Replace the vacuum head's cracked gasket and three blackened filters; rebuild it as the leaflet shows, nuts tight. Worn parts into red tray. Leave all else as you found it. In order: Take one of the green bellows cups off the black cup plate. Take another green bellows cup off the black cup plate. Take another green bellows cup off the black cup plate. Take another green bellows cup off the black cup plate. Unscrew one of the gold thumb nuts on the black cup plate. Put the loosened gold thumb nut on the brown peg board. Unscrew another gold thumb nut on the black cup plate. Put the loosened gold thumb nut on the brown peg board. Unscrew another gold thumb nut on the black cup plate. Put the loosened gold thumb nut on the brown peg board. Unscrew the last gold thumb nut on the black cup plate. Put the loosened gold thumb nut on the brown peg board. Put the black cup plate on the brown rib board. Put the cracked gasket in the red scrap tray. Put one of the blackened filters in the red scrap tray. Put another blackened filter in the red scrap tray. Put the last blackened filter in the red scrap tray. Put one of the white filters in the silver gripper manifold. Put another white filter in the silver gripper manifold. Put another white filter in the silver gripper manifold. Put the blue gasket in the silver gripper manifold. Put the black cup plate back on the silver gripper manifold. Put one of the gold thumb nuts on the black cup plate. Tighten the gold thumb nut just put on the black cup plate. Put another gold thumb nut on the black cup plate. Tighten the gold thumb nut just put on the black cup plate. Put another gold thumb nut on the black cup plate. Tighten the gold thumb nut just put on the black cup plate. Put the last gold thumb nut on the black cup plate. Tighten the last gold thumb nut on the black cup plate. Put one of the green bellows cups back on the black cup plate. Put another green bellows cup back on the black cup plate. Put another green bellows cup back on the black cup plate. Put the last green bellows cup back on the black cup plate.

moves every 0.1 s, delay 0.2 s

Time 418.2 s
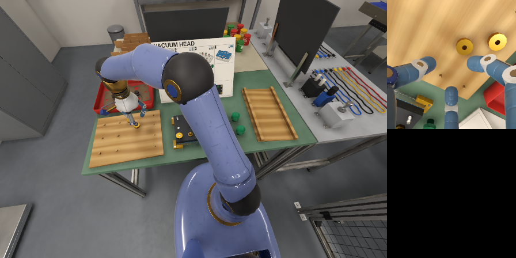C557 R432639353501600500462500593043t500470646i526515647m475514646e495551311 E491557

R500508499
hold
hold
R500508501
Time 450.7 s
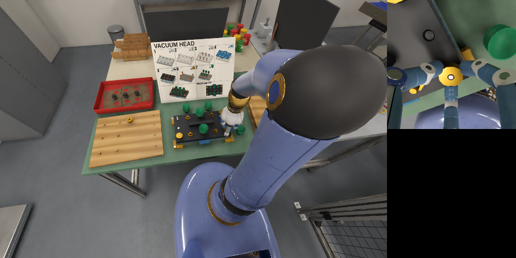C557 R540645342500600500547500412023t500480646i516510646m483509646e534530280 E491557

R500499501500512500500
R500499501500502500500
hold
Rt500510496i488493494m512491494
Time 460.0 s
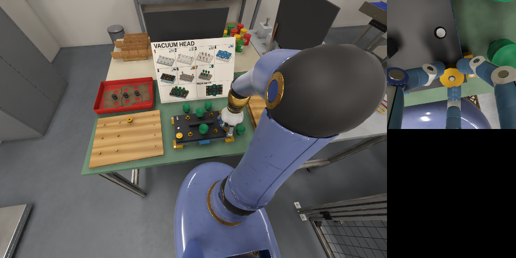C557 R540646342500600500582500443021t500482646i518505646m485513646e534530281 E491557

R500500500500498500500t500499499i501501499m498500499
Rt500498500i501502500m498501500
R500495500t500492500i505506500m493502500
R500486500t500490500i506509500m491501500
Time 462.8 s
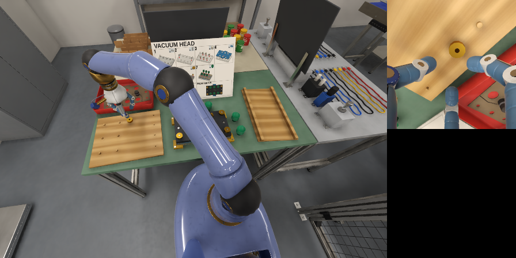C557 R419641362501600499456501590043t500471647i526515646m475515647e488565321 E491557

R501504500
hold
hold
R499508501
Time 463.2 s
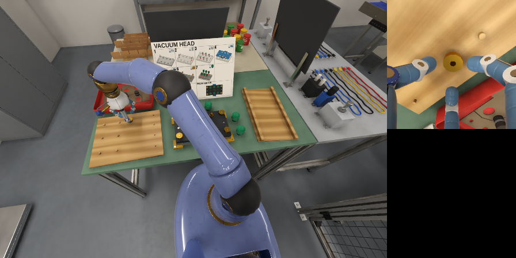C557 R419646362500600500455500589043t500471647i526515646m475515647e487566321 E491557

R499515501
R499518501
R499515500
R500509500
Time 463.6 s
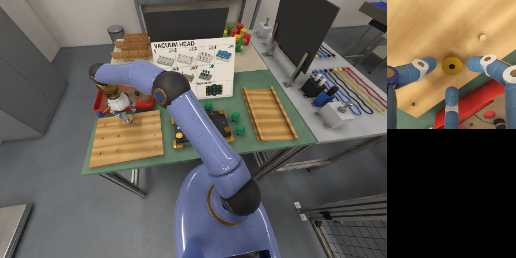C557 R419650363500600500455500589043t500471647i526515646m475515647e487568322 E491557

hold
hold
R500500500
Rt500504500i499500501m502498500
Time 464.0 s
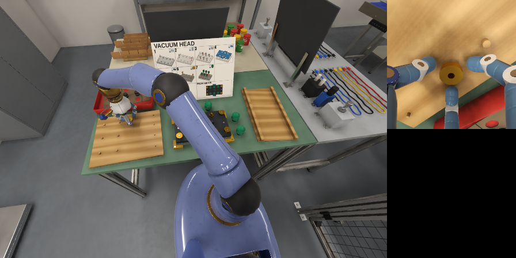C557 R419654363500600500455500589043t500471647i526515646m475515647e486569322 E491557

Rt500506500i497498501m504497500
Rt500506500
Rt500506500i495497500m504497500
Rt500506500i495497500m504497500
Rt500506500i495497500m504497500
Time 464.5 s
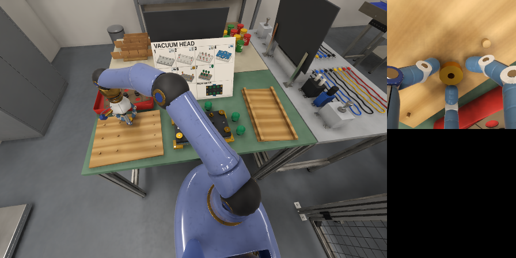C557 R418654363500600500455500589034t500477647i523513647m478513647e486569322 E491557

Rt500500499i495497500m505498500
Ri495497500m501500500
Rt500504498i496498498m503498498
Rt500510497i490495495m509495495
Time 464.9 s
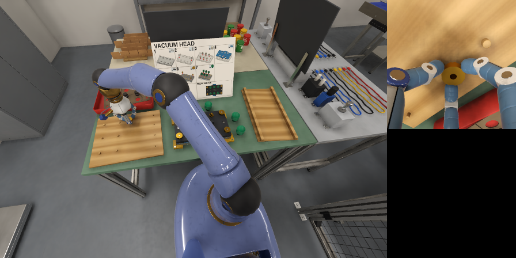C557 R418654363500600500455500589026t500480647i519510647m481511647e486569322 E491557

Rt500513496i487493493m513493494
Rt500511496m513493494
R500497500
R500485500t500509496
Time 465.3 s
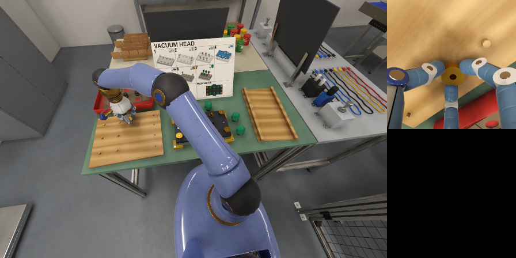C557 R418654363500600500455500589023t500483646i517510647m482511646e486569322 E491557

R501472500500497500500i488494494
R506465499500480500500
R512466499500462500500e517487503
R521475499500452499500t500510495i486493493m514491493
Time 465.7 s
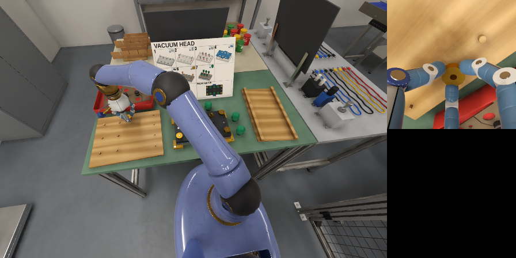C557 R419646363500600501450499586023t500483646i517510647m482511646e488565321 E491557

R529485500500448499500t500512495i485492492m516490492
R533492499500447499500t500513494i483491491m518489491
R535496499499447499500
R536498498499447499500i483492491
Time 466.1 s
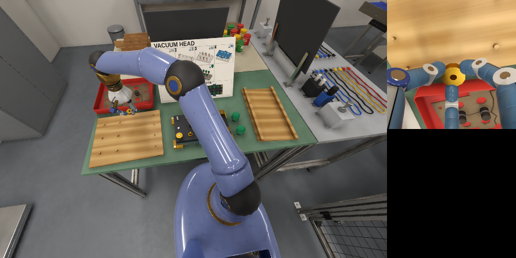C557 R429636362499600501405499531022t500483646i517510646m482511646e501557323 E491557

R536499498500446499500e535489505
R535498499500446499500
R536498499499446499500
R536498499499446499500
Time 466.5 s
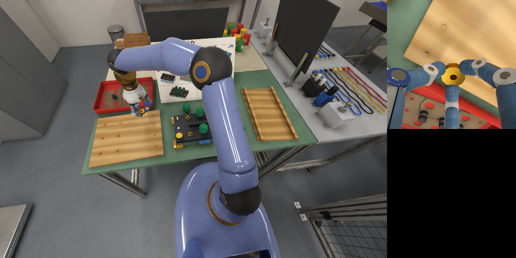C557 R444636361499600501412500453022t500483646i517510646m482511647e516552324 E491557

R536498499500446499500
R535498499500447499500e534499502
R535498498499447499500
R536499499499447499500i483493492m517490491
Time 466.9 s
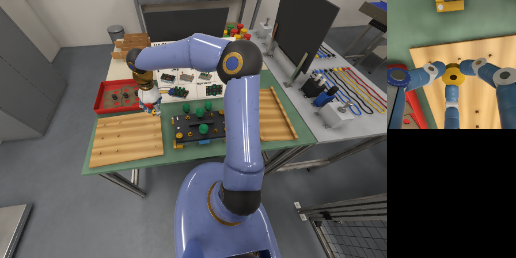C557 R460635361499600500473500404022t500483646i517510646m482511647e531550324 E491557

R535499498500447499500
R533498498500451499500
R528498499500458499500e530508502
R516499500499474499500
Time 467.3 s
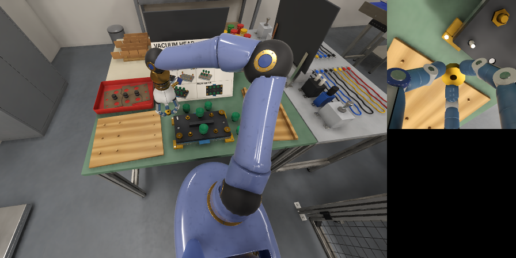C557 R475634360500600500550500413022t500484646i517510646m482511647e546551323 E491557

R505500500
hold
hold
R500507500500498500500
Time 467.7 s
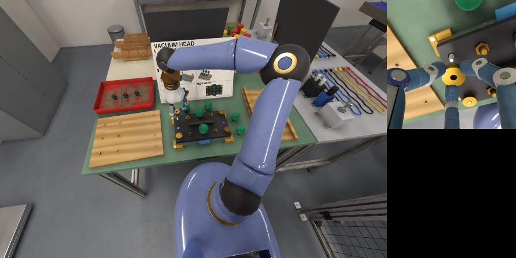C557 R481634360500600500574500433022t500484646i517510646m482511647e551553324 E491557

R499514501500495500500
R499516501500494500500
R499513500500494500500i483494492
R499507500
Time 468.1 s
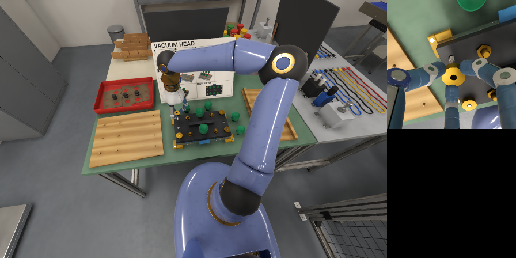C557 R480638360500600500577499436022t500484646i517510646m482511647e551555327 E491557

R500502500t500511495i485495494m515492493
Rt500509496i488496495m513493494
hold
Rm514492493
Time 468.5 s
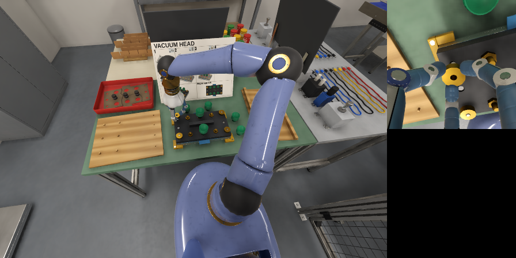C557 R480640360500600499580499440023t500484646i517511647m482512647e551556327 E491557

R500501501
R500503501
R500504500
R500504499
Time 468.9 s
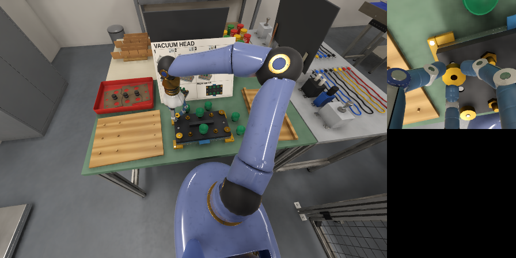C557 R480641360500600500580500439023t500484646i517511647m482512647e551556328 E491557

R500504500
R500504500
R500504500
R500504500
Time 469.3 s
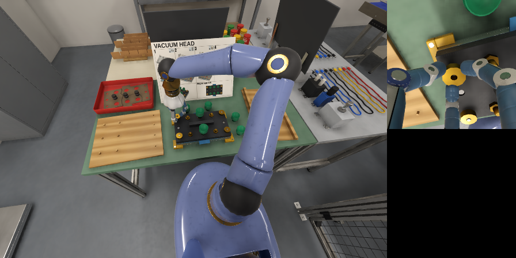C557 R480643360500600499580499439023t500484646i517511647m482512647e551556328 E491557

Rt500510495i487495494m515493492
Rt500511495i485494493m517492492
R500500500t500512494i484493492m518491491
hold
Rm517491492
hold
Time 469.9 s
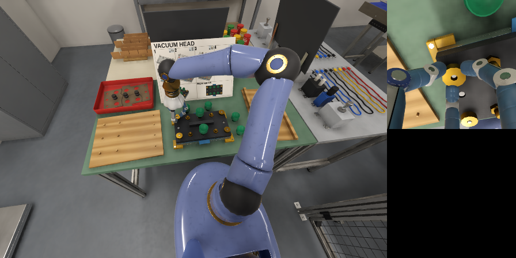C557 R480644360500600500580499439022t500484646i517511647m482512646e551557329 E491557

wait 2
R501500499500523500500t500509496i488496495m514494494
R501500499500547500500
R500500499501556500500t500510496i486496494m516492493
R500500499501557500500t500511495i483496493m516490492
R500500499500557501500t500513494i480495491m517488491
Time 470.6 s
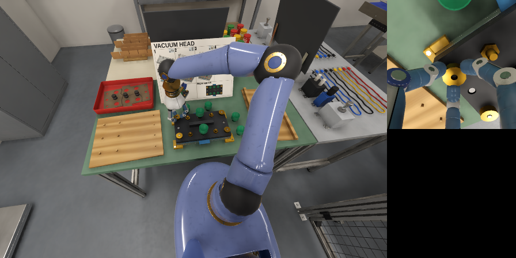C557 R480644360500600500536500407023t500484646i518510647m483513646e547551324 E491557

R499500499500558501500
R498500499500558501500i481497492m516489491
R498500499500557501500
R497500499500557501500
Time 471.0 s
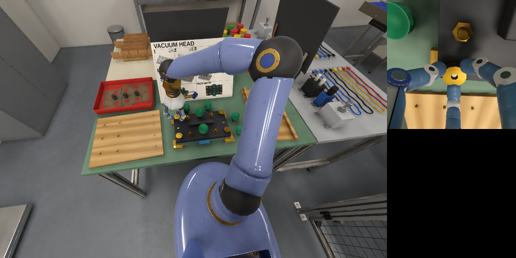C557 R481644360500600500452500412022t500484646i519509647m484513646e540545318 E491557

R496500499500558500500e486493491
R496500500500557500500t500513493i480499492m515488491
R496500500501557501500
R495500501501557501500
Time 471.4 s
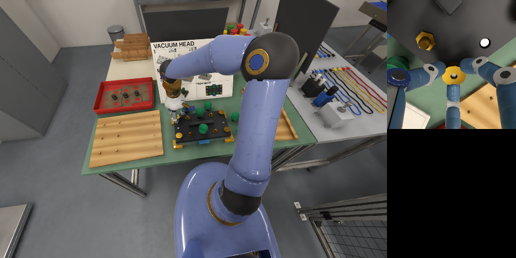C557 R481644360501600499402500478022t500483646i519509647m484512646e534542313 E491557

R495500502501557501500i479499492m515490492
R496499502501558501500
R496499503501557501500
R497500503501558501500i482500492
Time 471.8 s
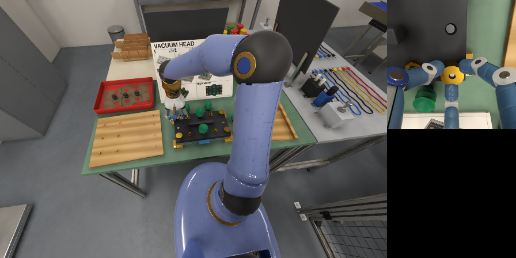C557 R481644360501600500420501560022t500482646i517509646m482510646e528539309 E491557

R497500503501558501500
R498500503501557501500
R498499503501557501500t500515493i484498493m518493491
R499499503501557501500
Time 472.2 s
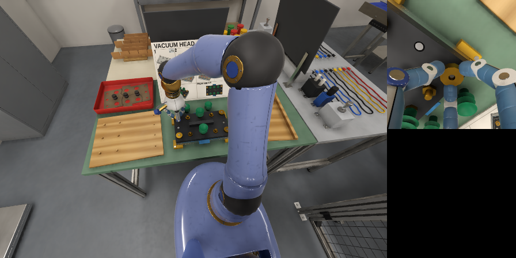C557 R480644360501600500494500600022t500482646i515510646m481509647e524538306 E491557

R500500503501557501500
R500500502501557501500e495500498
R500499502500557500500i485496493m519493491
R501499502500557500500
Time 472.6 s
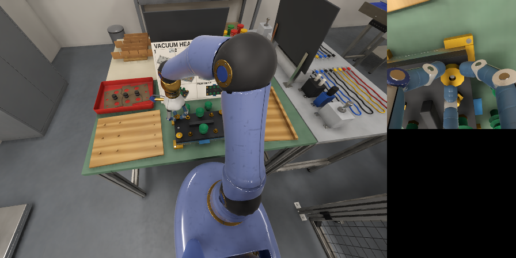C557 R480644360500600500571500571022t500483646i515511646m480511647e521538304 E491557

R501500501500558500500
R501500501501558500500
R501500500501557500500
R501499500500557501500
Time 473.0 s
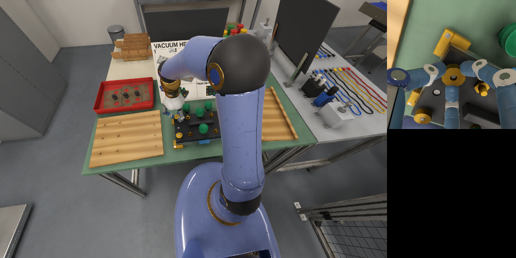C557 R480644360501600500600499492022t500484646i516511647m481512647e517538302 E491557

R501499499500553501500
R500500499500533500500
R500500498m518490491
hold
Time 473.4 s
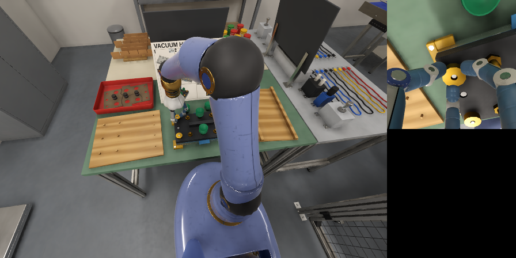C557 R480644361500600500570500429022t500484646i517511647m482513646e515538301 E491557

hold
R500499500500500500500
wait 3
R500499500500500500500
hold
hold
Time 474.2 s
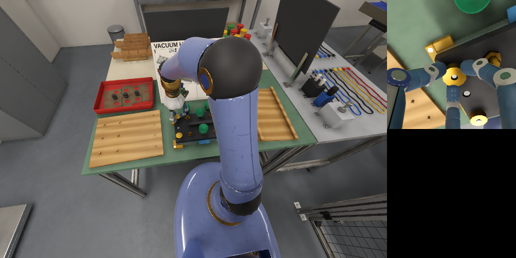C557 R480644361500600500569500427022t500485646i517511647m482513647e515538301 E491557

hold
R500500499500499500500t500509496i488496495m512492494
R500500498500496500500t500503499i496499499m504498499
R500500498500491500500t500499500i501500500m499500500
R500500498500484500500t500499500i501501500m499501500
R500500498500468500500t500499500i501501500m499502500
